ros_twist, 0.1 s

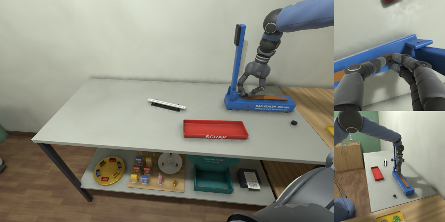R 601 -748 103, 3 5 -100, 79 61 5, 14, tips 0 -20 177, 15 16 178, -15 16 178. Camera 130 -44 590, 69 -32 -65, -42 -91 0

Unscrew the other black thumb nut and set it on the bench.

twist: {linear: {x: 0.001, y: -0.004, z: -0.001}, angular: {x: -0.03, y: -0.08, z: 1.91}}
gripper: {position: 0.000}
thumb: {thumb_x: 0.000, thumb_y: 0.010, thumb_z: 0.000}
index: {index_x: 0.000, index_y: -0.014, index_z: -0.003}
middle: {middle_x: 0.000, middle_y: 0.000, middle_z: 0.000}
